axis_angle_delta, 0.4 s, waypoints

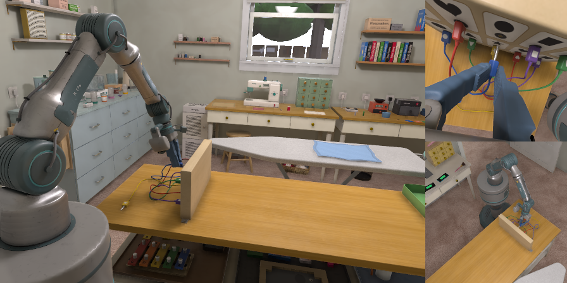R 444 -401 919, -13 -28 -95, -90 44 0, 12. Base. Camera -684 -257 1382, 92 -24 -30, -24 -97 4

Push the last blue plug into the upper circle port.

position: -0.2 -0.2 -0.1; rotation: -0.94 0.26 -0.20 0.3; gripper: 0.0
base: 0.0 0.0 0.0
